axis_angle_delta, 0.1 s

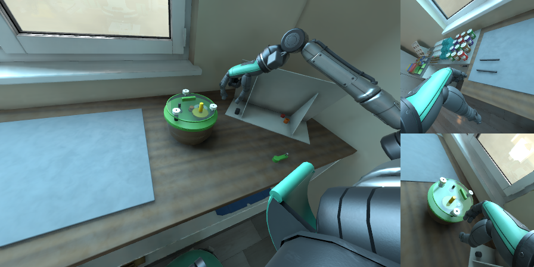R 457 -421 194, 2 1 -100, 90 43 2, 32, tips 15 23 124, 24 70 125, 6 70 125, -10 40 66, -21 39 59. L 389 428 212, 0 0 -100, -86 -51 0, 96, tips 15 12 123, 21 -106 124, 4 -106 125, -13 -107 122, -28 -104 102. Base. Head -35 35. Camera 160 -50 449, 54 -47 -70, -56 -82 12

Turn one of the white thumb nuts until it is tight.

right position: 1.8 3.1 -0.1; rotation: 0.04 -0.02 1.00 8.5; gripper: 3.2; thumb: 0.0 0.0 0.0; index: 0.0 0.0 0.0; middle: 0.0 0.0 0.0; ring: 0.0 -0.1 -0.1; little: 0.0 0.0 0.0
left position: 0.0 0.0 0.0
